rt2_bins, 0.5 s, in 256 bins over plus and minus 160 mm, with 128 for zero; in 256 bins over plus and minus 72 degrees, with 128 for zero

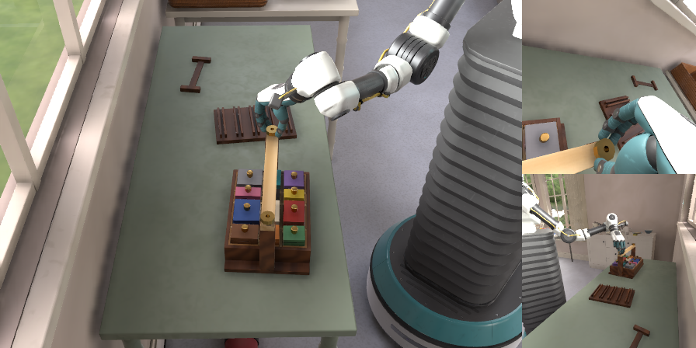R 536 -382 182, 1 0 -100, -5 -100 0, 21, tips 14 27 124, 24 62 125, 6 64 125, -10 42 56, -22 41 51. Base. Camera 1321 267 1030, -54 -47 -70, -66 75 0

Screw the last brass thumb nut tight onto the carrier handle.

0 128 128 127 128 128 129 191 126 115 130 129 134 129 128 135 130 128 128 128 128 128 128 128 128 128
